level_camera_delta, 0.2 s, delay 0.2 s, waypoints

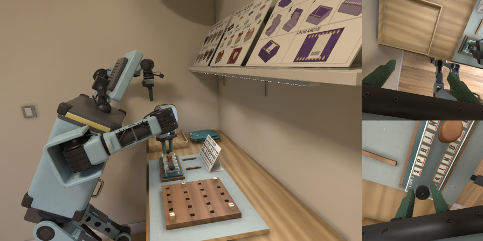R -113 475 1225, 0 100 0, -75 0 -66, 34. L -208 203 1473, 0 100 0, 16 0 -99, 110. Base. Camera 554, -2 24 97, 100 8 0

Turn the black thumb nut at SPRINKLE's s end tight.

R500501499500398500500 L500500500 B500501500
